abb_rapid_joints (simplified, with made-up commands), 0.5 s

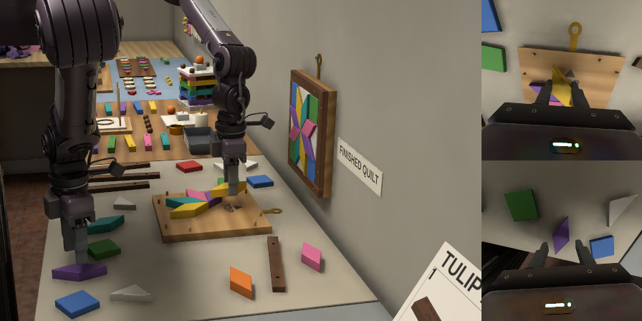R joints 38 71 -124 129 -9 -53 -92, 98 -230 56, 0 0 -100, 34 -94 0, 54. L joints 74 8 -117 74 -58 -8 -21, 438 17 63, 0 0 -100, 1 -100 0, 37. Torso joints 890. Base. Camera 151 -1359 600, 21 92 -32, 98 -22 1
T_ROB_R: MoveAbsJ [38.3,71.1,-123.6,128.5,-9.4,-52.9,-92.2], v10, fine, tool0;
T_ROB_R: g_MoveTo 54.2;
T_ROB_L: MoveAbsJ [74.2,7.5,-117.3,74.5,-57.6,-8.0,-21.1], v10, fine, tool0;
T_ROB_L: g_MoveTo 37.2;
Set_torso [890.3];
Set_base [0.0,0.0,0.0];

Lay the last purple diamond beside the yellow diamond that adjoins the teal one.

T_ROB_R: MoveAbsJ [37.9,70.1,-123.4,127.7,-9.3,-52.9,-91.8], v10, fine, tool0;
T_ROB_L: MoveAbsJ [74.0,7.6,-117.5,74.3,-57.3,-8.1,-21.3], v10, fine, tool0;
T_ROB_L: g_MoveTo 31.3;
Set_base [-0.1,0.0,0.0];
